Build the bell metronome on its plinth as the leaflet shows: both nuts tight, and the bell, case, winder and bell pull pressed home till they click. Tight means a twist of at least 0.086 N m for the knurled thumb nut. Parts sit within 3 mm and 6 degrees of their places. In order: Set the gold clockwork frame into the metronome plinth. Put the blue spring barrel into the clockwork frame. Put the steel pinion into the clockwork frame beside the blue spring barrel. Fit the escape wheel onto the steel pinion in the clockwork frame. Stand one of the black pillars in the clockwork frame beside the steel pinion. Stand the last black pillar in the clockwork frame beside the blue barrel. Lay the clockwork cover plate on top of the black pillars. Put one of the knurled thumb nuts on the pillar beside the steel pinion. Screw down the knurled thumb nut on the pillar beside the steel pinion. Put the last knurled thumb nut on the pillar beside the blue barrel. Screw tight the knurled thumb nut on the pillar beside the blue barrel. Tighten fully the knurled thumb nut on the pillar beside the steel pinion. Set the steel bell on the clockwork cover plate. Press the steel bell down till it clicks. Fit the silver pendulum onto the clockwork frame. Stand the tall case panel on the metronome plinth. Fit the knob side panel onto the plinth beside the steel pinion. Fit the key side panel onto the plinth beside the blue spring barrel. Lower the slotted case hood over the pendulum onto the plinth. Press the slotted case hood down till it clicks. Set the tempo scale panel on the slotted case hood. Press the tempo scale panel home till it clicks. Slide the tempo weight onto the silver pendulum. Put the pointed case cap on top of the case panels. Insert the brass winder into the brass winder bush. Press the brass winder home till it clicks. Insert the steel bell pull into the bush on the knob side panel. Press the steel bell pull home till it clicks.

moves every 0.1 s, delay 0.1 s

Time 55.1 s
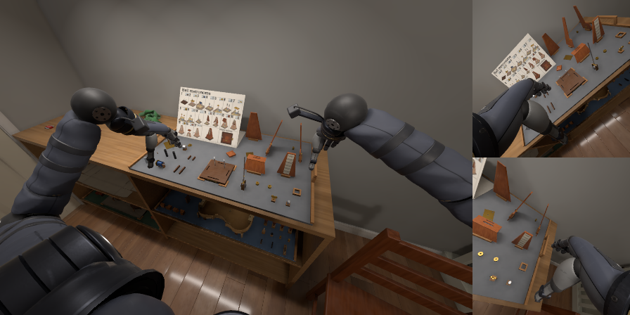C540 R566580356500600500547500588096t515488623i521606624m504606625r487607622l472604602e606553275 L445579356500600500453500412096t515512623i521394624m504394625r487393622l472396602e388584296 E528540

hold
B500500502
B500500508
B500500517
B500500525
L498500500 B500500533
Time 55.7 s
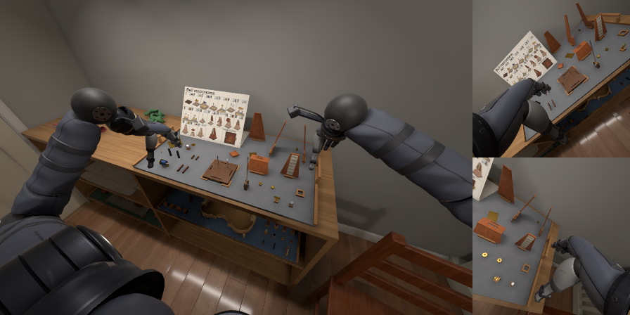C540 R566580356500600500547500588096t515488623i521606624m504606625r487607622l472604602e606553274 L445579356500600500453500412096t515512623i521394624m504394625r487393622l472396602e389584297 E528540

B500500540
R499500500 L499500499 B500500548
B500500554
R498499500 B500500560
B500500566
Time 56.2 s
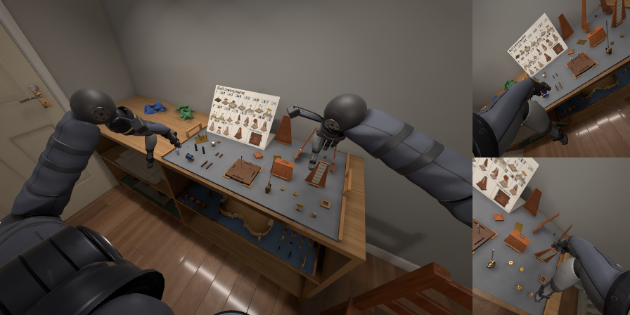C540 R566581356500600500547500588096t515488623i521606624m504606625r487607622l472604602e607553272 L444579356500600500453500412096t515512623i521394624m504394625r487393622l472396602e390584299 E528540

B500500571
B500500575
R500500500 L499500499 B500500578
B500500581
B500500583
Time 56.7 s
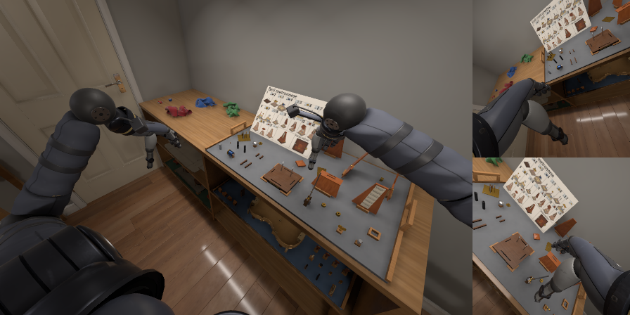C540 R566580356500600500547500588096t515488623i521606624m504606625r487607622l472604602e606553275 L444579356500600500453500412096t515512623i521394624m504394625r487393622l472396602e388584296 E528540

B500500584
B500500584
B500500584
B500500583
B500500580
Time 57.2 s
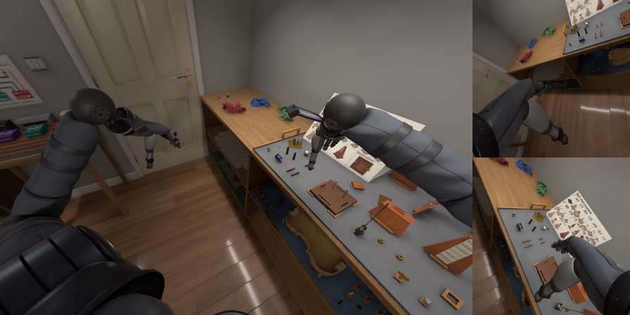C540 R566580356500600500547500588096t515488623i521606624m504606625r487607622l472604602e607553271 L444579356500600500453500412096t515512623i521394624m504394625r487393622l472396602e391584299 E528540

B500500577
B500500574
B500500569
B500500563
L501499500 B500500558
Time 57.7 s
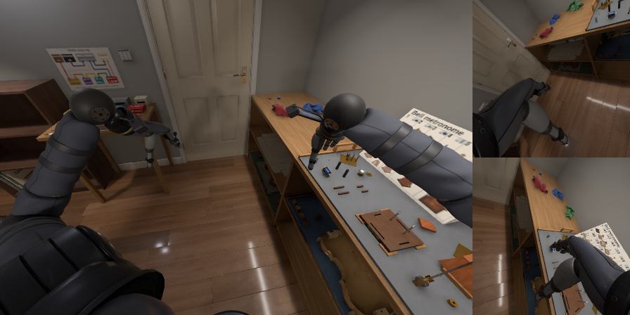C540 R566580356500600500547500588096t515488623i521606624m504606625r487607622l472604602e606553275 L444579356500600500453500412096t515512623i521394624m504394625r487393622l472396602e388585296 E528540

B500500552
R501500499 B500500545
L501500500 B500500537
B500500529
B500500521
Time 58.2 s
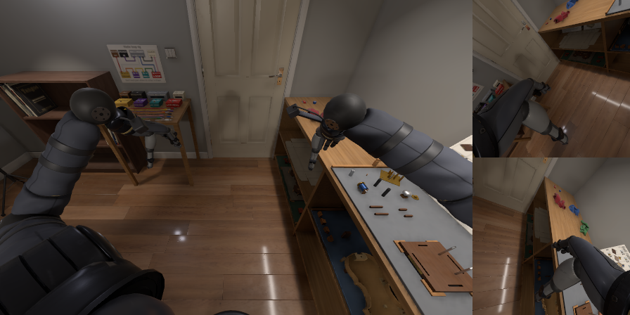C540 R566580356500600500547500588096t515488623i521606624m504606625r487607622l472604602e607553274 L445579356500600500453500412096t515512623i521394624m504394625r487393622l472396602e389584297 E528540

R502500499 B500500514
L502499500
B506500501
L501500500 B516500499
R502501502 B527500499
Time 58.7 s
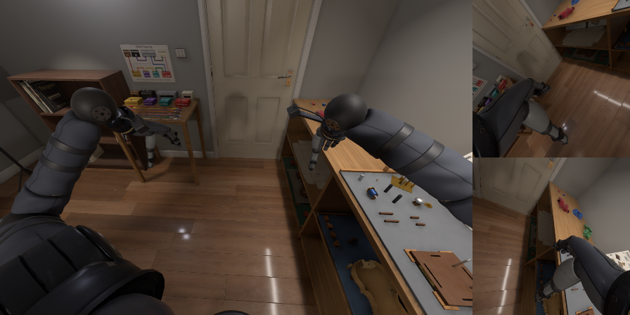C540 R566580356500600500547500588096t515488623i521606624m504606625r487607622l472604602e607553276 L445579356500600501453501412096t515512623i521394624m504394625r487393622l472396602e389584298 E528540

B537500500
B547500500
B555500500
B560500500
B565500500
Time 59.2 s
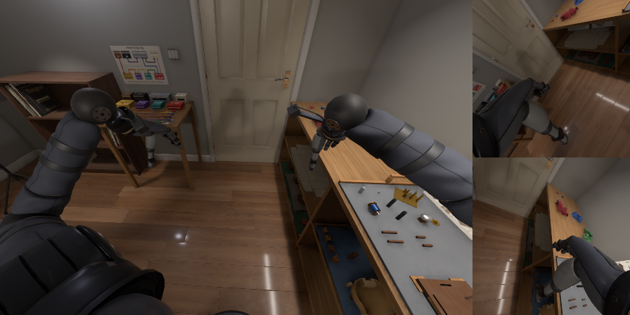C540 R566580356500600500547500588096t515488623i521606624m504606625r487607622l472604602e605553272 L445579356500600500453500412096t515512623i521394624m504394625r487393622l472396602e387584294 E528540

B567500500
B568500500
B566500500
B563500500
B557500501
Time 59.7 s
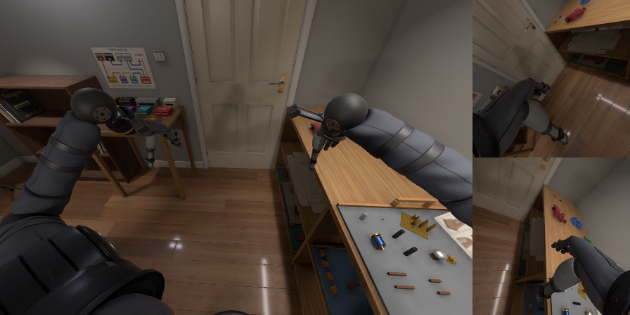C540 R566581356500600500547500588096t515488623i521606624m504606625r487607622l472604602e604553271 L445579356500600500453500412096t515512623i521394624m504394625r487393622l472396602e386584293 E528540

B549500501
B541500500
B531500500
B520500500
B509500500
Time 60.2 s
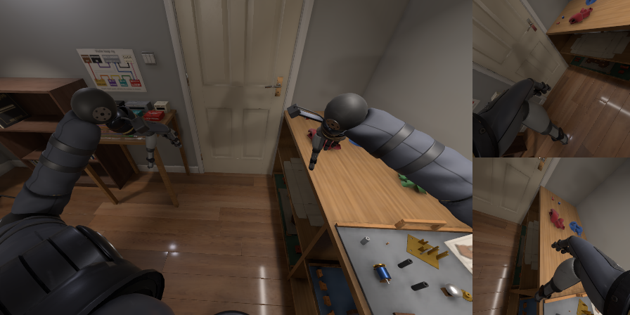C541 R566581356500600499547501588096t515488623i521606624m504606625r487607622l472604602e605553273 L445579356500600500453500412096t515512623i521394624m504394625r487393622l472396602e387584295 E528540

B502500496
B499500489
B499500479
L502500501 B500500470
R503501501 L503500501 B500500461
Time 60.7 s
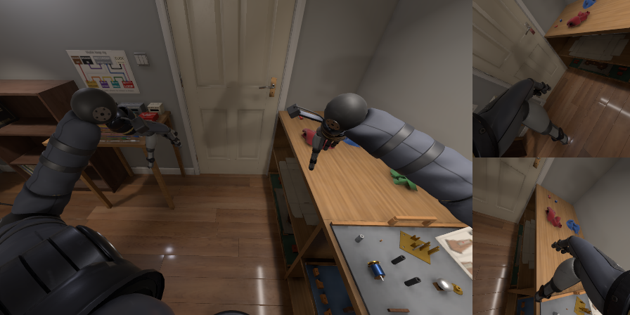C540 R566580356500600500547500588096t515488623i521606624m504606625r487607622l472604602e606553275 L445579356500600500453500412096t515512623i521394624m504394625r487393622l472396602e389584297 E528540

B500500453
R501499498 L501499499 B500500446
B500500440
R501500499 B500500434
L501500500 B500500429
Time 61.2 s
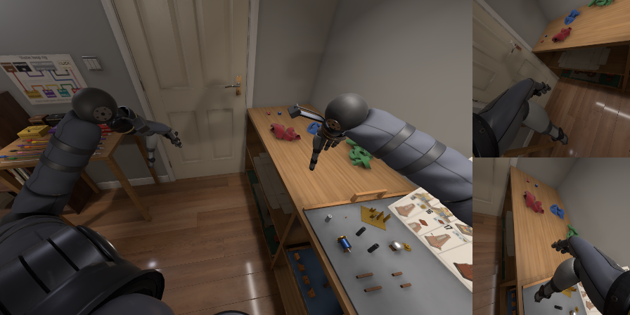C540 R566580356500600500547500588096t515488623i521606624m504606625r487607622l472604602e605553277 L445579356500600500453500412096t515512623i521394624m504394625r487393622l472396602e386584294 E528540

B500500425
R501500499 B500500421
B500500419
B500500417
L501500500 B500500417
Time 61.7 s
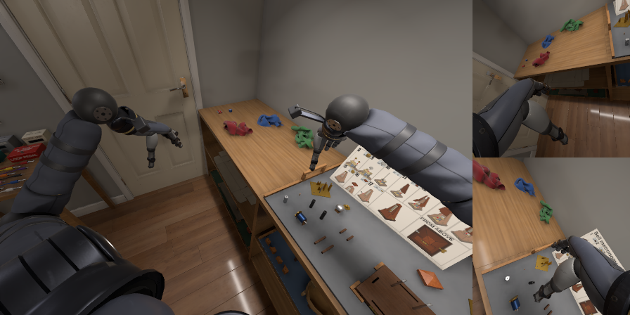C540 R567580356500600500547500588096t515488623i521606624m504606625r487607622l472604602e607553274 L445579356500600500453500412096t515512623i521394624m504394625r487393622l472396602e388584297 E528540

B500500417
B500500418
B500500421
B500500425
B500500429
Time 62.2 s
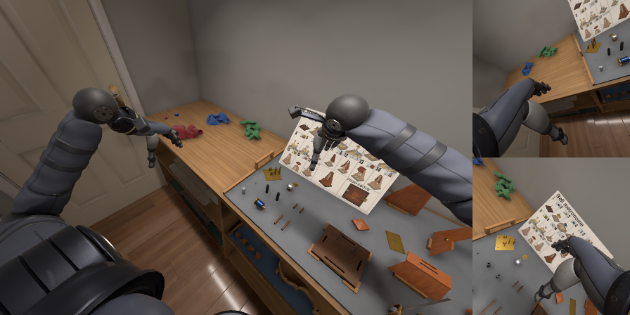C540 R566580356500600500547500588096t515488623i521606624m504606625r487607622l472604602e606553274 L445579356500600500453500412096t515512623i521394624m504394625r487393622l472396602e388583297 E528540

B500500434
B500500440
L499500499 B500500447
R499499500 B500500455
B500500463
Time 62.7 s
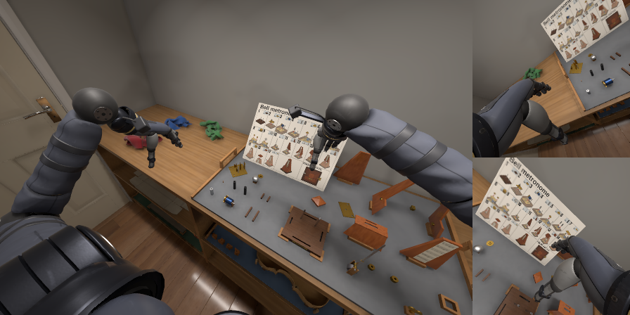C540 R566580356500600500547500588096t515488623i521606624m504606625r487607622l472604602e605553276 L445579356500600500453500412096t515512623i521394624m504394625r487393622l472396602e387583295 E528540

L499500500 B500500471
R499500500 B500500480
R499500501 L499500500 B500500489
R498500501 L498500499
hold
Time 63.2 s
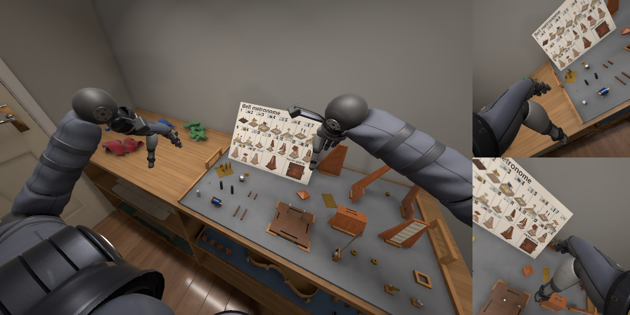C540 R566580356500600500547500588096t515488623i521606624m504606625r487607622l472604602e606553275 L445579356500600500453500412096t515512623i521394624m504394625r487393622l472396602e388584296 E528540

hold
hold
L501499500
hold
hold
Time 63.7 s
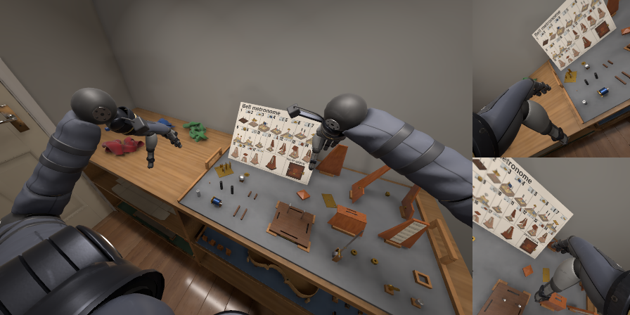C540 R566580356500600500547500588096t515488623i521606624m504606625r487607622l472604602e606553275 L445579356500600500453500412096t515512623i521394624m504394625r487393622l472396602e388584296 E528540

hold
E493502
E470510
E439521
E413530
E404533
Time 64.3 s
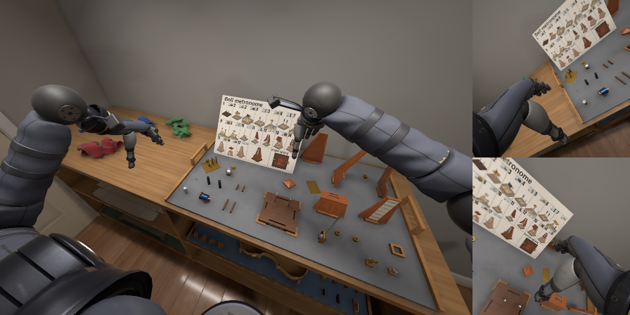C543 R547579365500600500533500594096t515488623i521606624m504606625r487607622l472604602e599552290 L427578347500600500466500406096t515512623i521394624m504394625r487393622l472396602e380583280 E520543

E417528
E447518
hold
hold
hold
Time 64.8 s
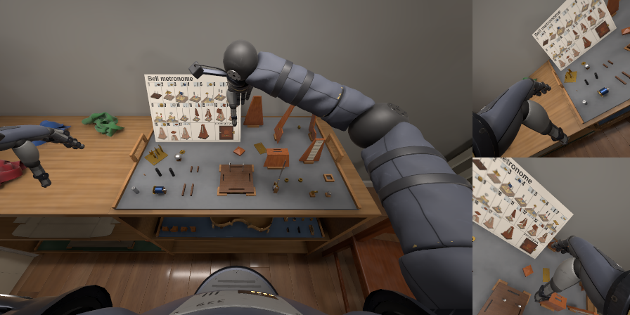C550 R500578374500600500500500600096t515488623i521606624m504606625r487607622l472604602e574550321 L393576317500600500500500400096t515512623i521394624m504394625r487393622l472396602e371581237 E500550

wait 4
Li499500500m500508500r500503501
Li497500500m500530494r500525500l501510505
Li495500500m501553474r501555484l504540505
Li495500500m502552453r502560458l507562484
Lm502532456r503540446l506553457
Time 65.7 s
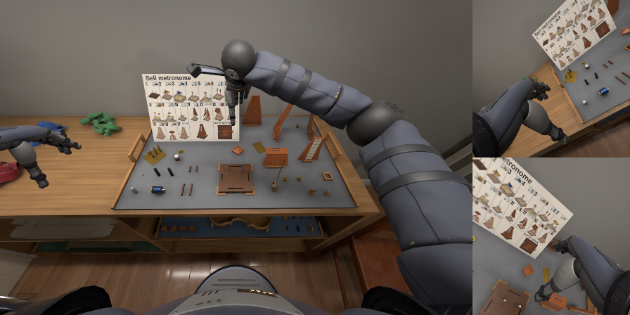C550 R500578374500600500500500600096t515488623i521606624m504606625r487607622l472604602e573550321 L393576316500600500500500400088t515512623i518395624m504425618r488420621l473409608e371581237 E500550

Lr501514461l503526455
Lm501501492r501501483l500503472
Lm500500498r500500495l500500493
Ll501500498
L502503504500501500500t500492502i500514502l501500498
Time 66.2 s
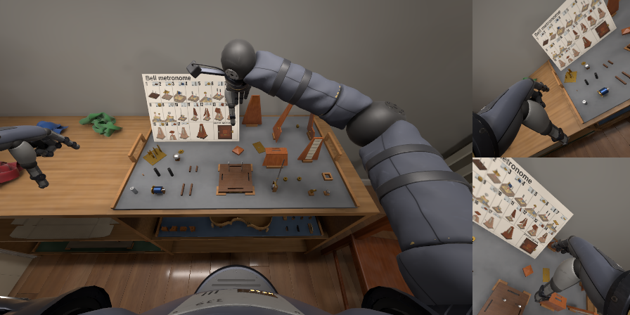C550 R500578374500600500500500600096t515488623i521606624m504606625r487607622l472604602e573550321 L393576316500600500500500400072t515512623i515395624m506456575r490460567l478461562e371581237 E500550

L504508512500503500500t500488502i500517502
L506513521500506500500t500489501i500515501
L508518528500509500500t500489500i500511500l500500499
L510522533500510500500t500491500i500511500
L512524537501511500500t500490500i500511500
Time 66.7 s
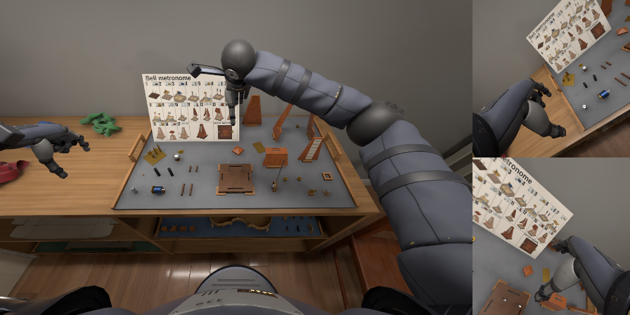C550 R500578374500600500500500600096t515488623i521606624m504606625r487607622l472604602e573550321 L395581325500600499492499400050t515499625i515413626m506456575r490460566l479461560e370578239 E500550

L512523536501510500500t500489500i500511500
L510520531501509500500t500491500i500505500
L508518528501508500500t500491500i500505500e501497521
L509520531501509500500t500500499e511526532
L512523537501510499500t500489498i501516497m500500498r500500499l500500499
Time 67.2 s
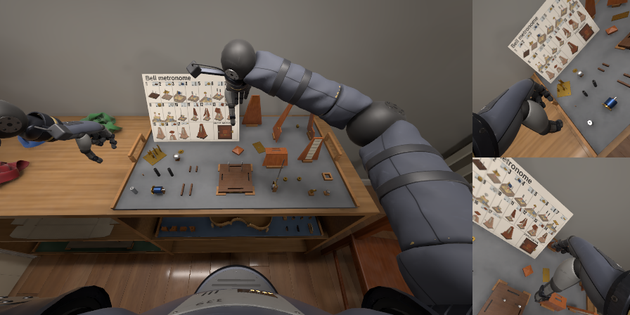C550 R500578374500600500500500600096t515488623i521606624m504606625r487607622l472604602e573550321 L400593342499600499475499403029t515485625i515426626m506456574r490460566l479461560e366566247 E500550

L513525540501511500500t500497500i500501500m500500499r500499500l501500500
L513525539501511500500t500496500m500500501
L513525538501511500500t500500501m500500501r500500501
L512525538501511501500
L511525536501511501500
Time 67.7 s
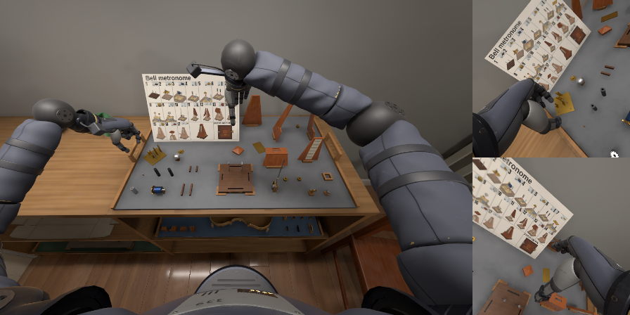C550 R500578374500600500500500600096t515488623i521606624m504606625r487607622l472604602e573550321 L407606362500600499456499410022t515479624i515429626m506456574r490460566l479461560e378582268 E500550

L510525534501510500500
L508525529501508500500
L506524522501506500500
L504517513501504500500
hold
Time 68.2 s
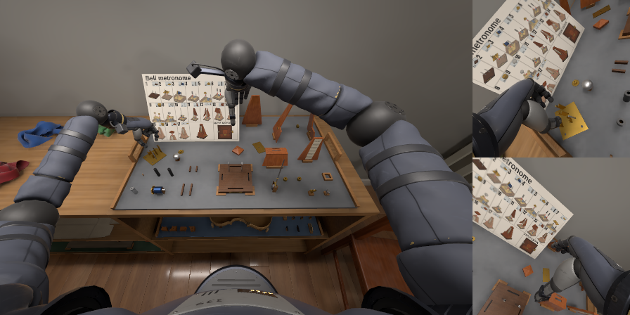C550 R500578374500600500500500600096t515488623i521606624m504606625r487607622l472604602e573550321 L412621380500600500440500420022t515479625i515428626m506456574r490460566l479461560e391588285 E500550

hold
L499500499
hold
L500506500
L500514500
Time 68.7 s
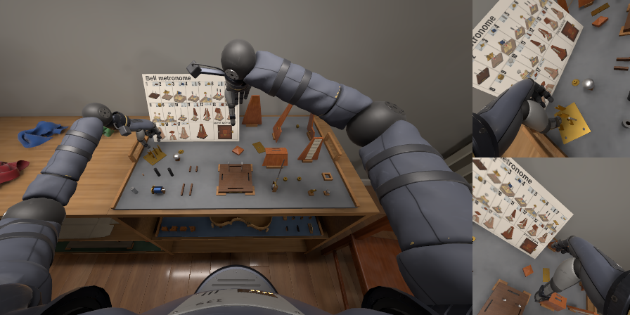C550 R500578374500600500500500600096t515488623i521606624m504606625r487607622l472604602e573550321 L412622380500600500440500420022t515479625i515428626m506456574r490460566l479461560e391588285 E500550

L500519500
L499518500
L500512500
hold
hold
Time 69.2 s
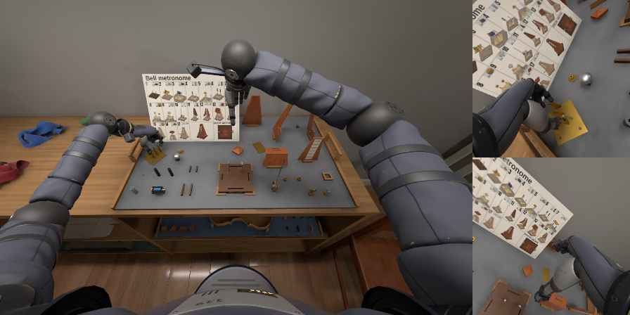C550 R500578374500600500500500600096t515488623i521606624m504606625r487607622l472604602e573550321 L412629380500600500440500420022t515479625i515428626m506456574r490460566l479461560e392590284 E500550

Lt500497500i500502500
Lt500493500i500506500
hold
Lt500494500i500506500
Lt500495500i500506500
Lt500495500i500506500
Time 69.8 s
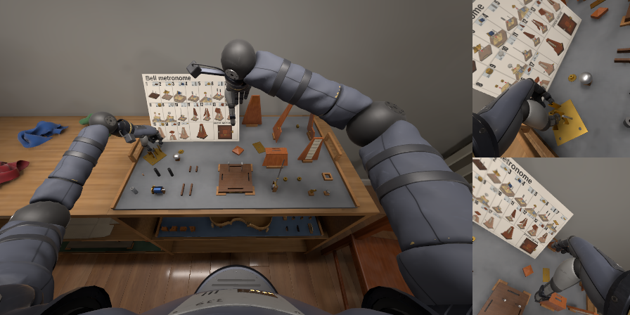C550 R500578374500600500500500600096t515488623i521606624m504606625r487607622l472604602e573550321 L412629380500600500440500420012t515472625i516434626m506456574r490460566l479461560e392590284 E500550

Lt500497499i500505499
Lt501484495i502517494m500500498r500500498l500500498
Lt503472488i505529487m500500497r500500497l500500497
Lt504465484i507533483m500500497
Lm500500497r500500497l501500497
L500497499t504465485i506533484m500500497r500500497
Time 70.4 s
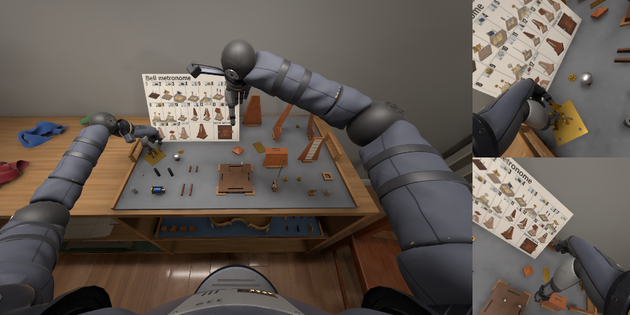C550 R500578374500600500500500600096t515488623i521606624m504606625r487607622l472604602e573550321 L412630380500600500440500420008t515470624i515438625m506456571r490460563l479461557e392590284 E500550

L500493500m500500497l501499498
L500487500m500500497r500500497l500500498
L500482500
L501484500t504465484m500500497r500500497l500500498
L501492500
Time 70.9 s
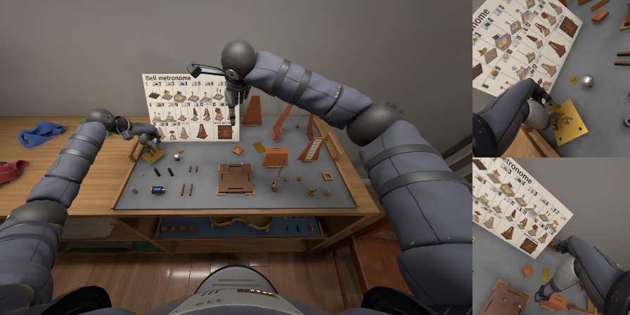C550 R500578374500600500500500600096t515488623i521606624m504606625r487607622l472604602e574550321 L412625380499600501440500420008t515470624i515438625m506456567r490460560l479461554e392589285 E500550

hold
Lm500500497r500499499l500499499
L500499499
L500489499
L500475500m500499499r499499499l500499499
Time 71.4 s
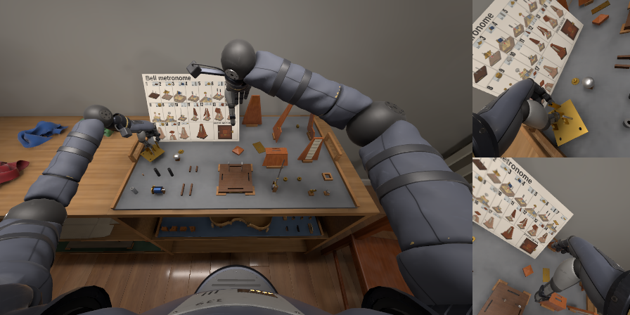C550 R500578374500600500500500600096t515488623i521606624m504606625r487607622l472604602e574550321 L412623380500600500440500420008t515470624i515437625m507456563r491460558l479460552e391588285 E500550

L501465500
L501464499
L500474500r500499499l500499499
L500488500
hold
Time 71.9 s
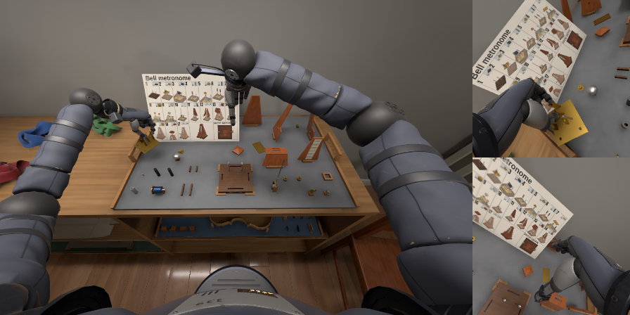C550 R500578374500600500500500600096t515488623i521606624m504606625r487607622l472604602e573550321 L412609380499600501440500420009t515470624i515437625m507455562r490459557l478458551e390583287 E500550

hold
hold
B500500493
B500500477
R502500500 L502500500 B500500459
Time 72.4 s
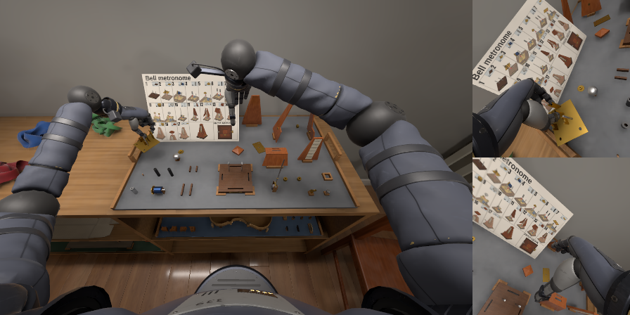C550 R500578374500600500499500600096t515488623i521606624m504606625r487607622l472604602e575550320 L412608380500600501440500420009t515470624i515437625m507455562r490458556l478458551e391583289 E500550

L504499501 B500500446
R504500500 B500500444
L502498500500500501500 B500500450
L499499499 B500500465
B500500484
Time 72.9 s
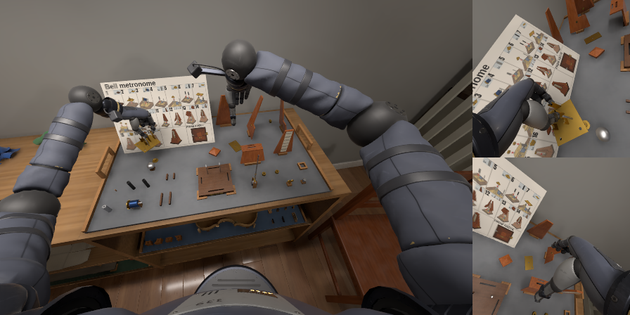C550 R500578374500600500500500600096t515488623i521606624m504606625r487607622l472604602e573550321 L412608380499600500440500420009t515470624i515437625m507455562r490458556l478458551e389583287 E500550

R496499499 L496500498
R497500500
hold
hold
hold
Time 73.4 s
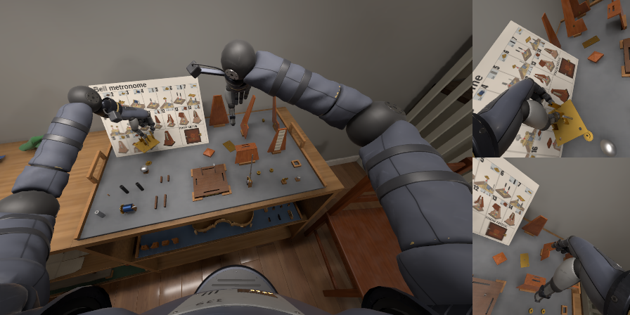C550 R500578374500600500499500600096t515488623i521606624m504606625r487607622l472604602e574550321 L412608380499600501440500420009t515470624i515437625m507455562r490458556l478458551e390583287 E500550

R503505497500494500500 L506499496500506500500
R504512494500487500500 L511499491500512500500
R507520491500479500500 L519498487500519500500
R510524489500474500500 L525497483499524500500
R511526488500471501500 L528497482499526500500
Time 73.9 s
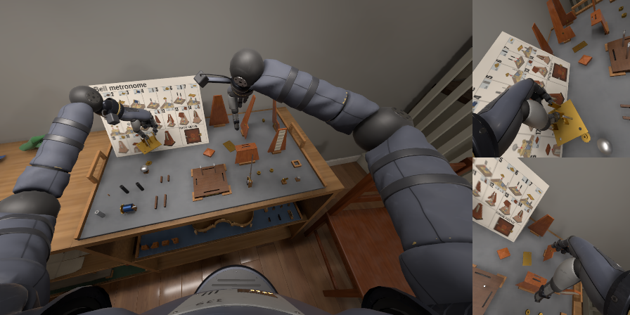C550 R502584371501600500477500597096t515488623i521606624m504606625r487607622l472604602e583555318 L418608376499600501425500434009t515470624i515437625m507455562r490458556l478458551e391584288 E500550

R511527487500471501500 L527498482500526500500
R510527487500471501500 L526498482500527500500
R509526488500472500500 L525498482499526500500
R508521491500477500500 L520498486499520500500
R507515493499483500500 L515498490500515500500t503465484i507534483r500499500
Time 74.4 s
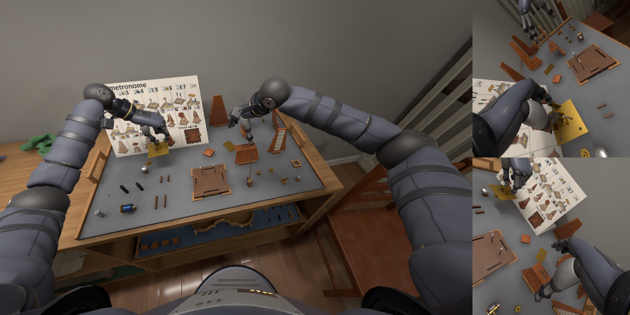C550 R506597365500600500434500575096t515488623i521606624m504606625r487607622l472604602e594562313 L431607368499600501404500473009t515470624i515437625m507455562r490458556l478458551e394584291 E500550

R505512494500487500500 L512498491500512500500
R502512494500487500500e508489498 L511499492499512500500
R502510494500489500500e510455502 L515499490499515500500
R504504499500494500500e508449502 L521498486499521500500
R504501500e504470500 L519498486500519500500
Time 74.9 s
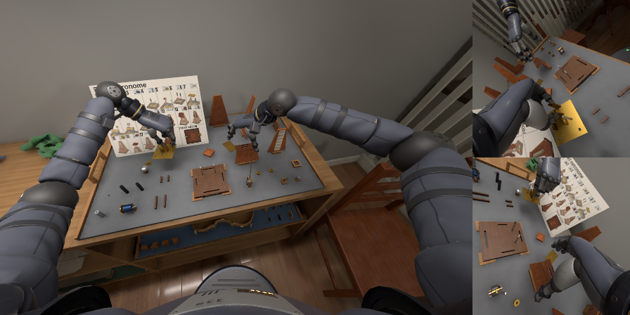C550 R508604362500600500416500555096t515488623i521606624m504606625r487607622l472604602e599556311 L438607363500600501400500499009t515470624i515437625m507455562r490457556l478458551e397584294 E500550

R502500500 L510498492500510500500
hold
hold
hold
L506499497500505500500
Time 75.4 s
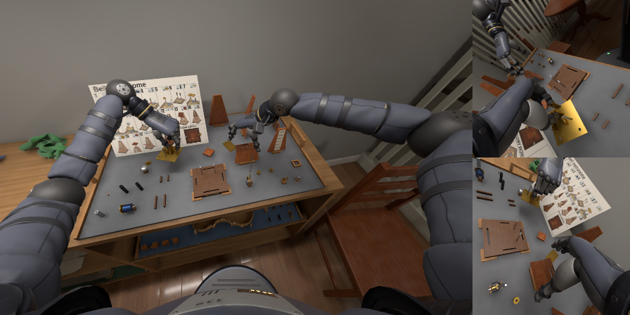C550 R510604362500600500416500554096t515488623i521606624m504606625r487607622l472604602e600549311 L443606359500600500401499517009t515470624i515437625m507455562r490457556l478458551e399584296 E500550

L512498493500511500500e502494504
L519498488500517500500e500488506
L522498484500522500500e501485509
L524498483500524500500e504485511
L524498483499524500500e506485512
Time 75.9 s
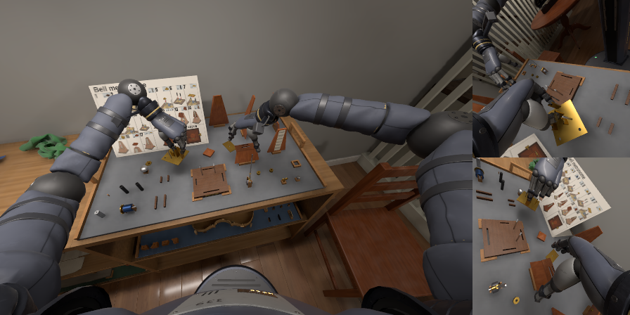C550 R509604362500600500416500554096t515488623i521606624m504606625r487607622l472604602e600549312 L452606353500600501410499544009t515470624i515437625m507455562r490457556l478458551e401579300 E500550

L525498483499524500500e508484513
L525498483500525500500e509483514
L525498483500525499500e511483514
L525498483499524499500e513482514
L525497484499524500500e515481514
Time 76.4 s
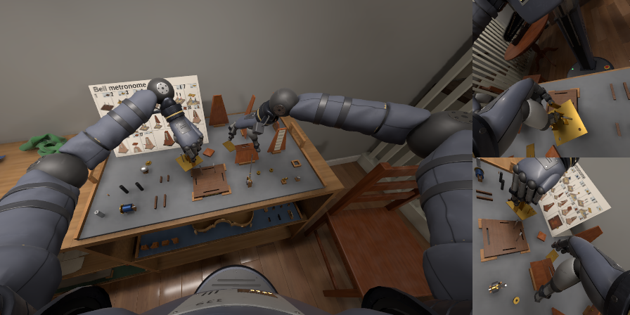C550 R509604362500600500416500554096t515488623i521606624m504606625r487607622l472604602e600549312 L464606345500600500435500576009t515470624i515437625m507455562r490457556l478458551e404572306 E500550

L524498484500524500500e517481515
L522500485500523500500e516480513
L519502487500520500500e517483512
L512506491499512500500e511489507
L505510496e503495502
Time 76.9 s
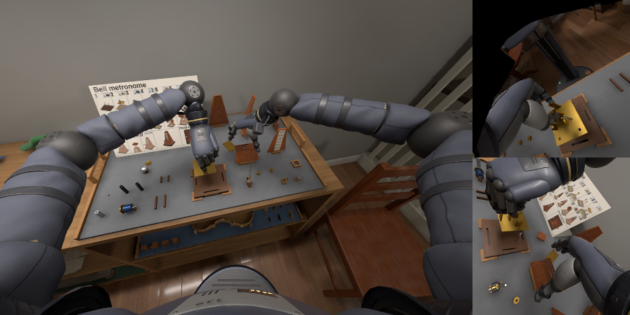C550 R509604362500600500416500554096t515488623i521606624m504606625r487607622l472604602e600549312 L476606337500600500475500597009t515470624i515437625m507455562r490457556l478458551e414561314 E500550

L501507499
hold
hold
L500499500501500500500
hold
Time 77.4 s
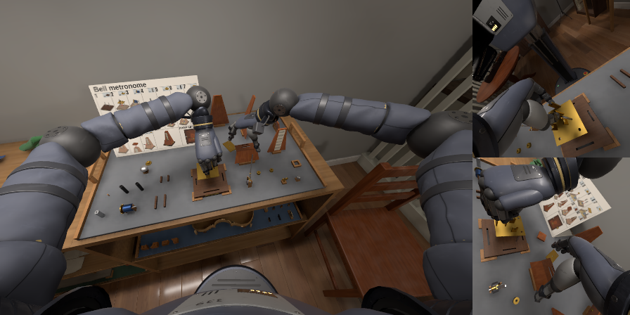C550 R509604362500600500416500554096t515488623i521606624m504606625r487607622l472604602e600549311 L477609336500600499476501597009t515470624i515437625m507455562r490457556l478458551e414561314 E500550

hold
L500502499
L500504499501499500500
L500505499
L500504500
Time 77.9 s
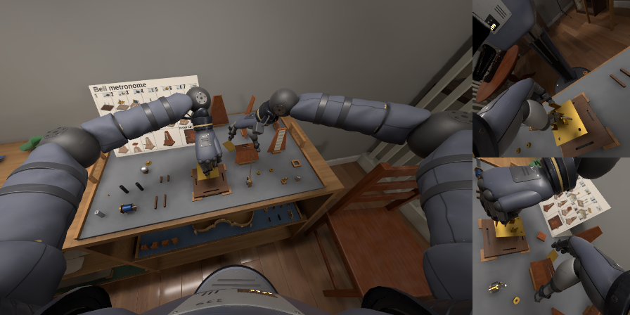C550 R509604362500600500416500554096t515488623i521606624m504606625r487607622l472604602e600549312 L477610336500600500475500597009t515470624i515437625m507455562r490457556l478458551e414561314 E500550

hold
hold
hold
L500503499
L500507499
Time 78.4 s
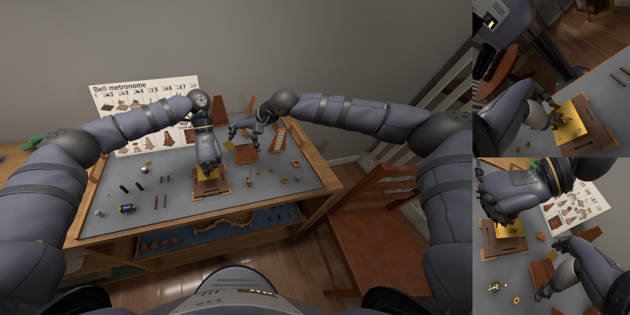C550 R509604362500600500416500554096t515488623i521606624m504606625r487607622l472604602e600549312 L477611336500600500475500597009t515470624i515437625m507455562r490457556l478458551e414562314 E500550

L500512500
L500514500
L500515500
L500515500
L500515500
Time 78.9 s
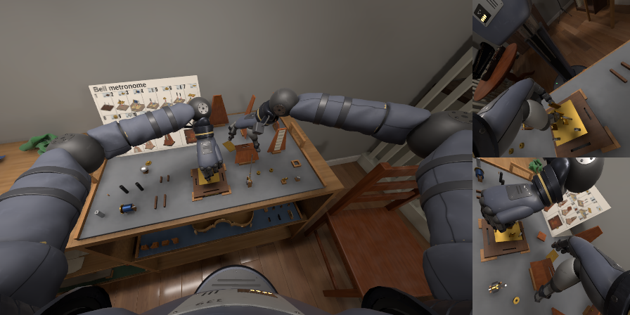C550 R509604362500600500416500554096t515488623i521606624m504606625r487607622l472604602e600549312 L477618336500600500475500597009t515470624i515437625m507455562r490457556l478458551e414565313 E500550

L500515499
L500513500
L500511500e501501500
hold
L500501500
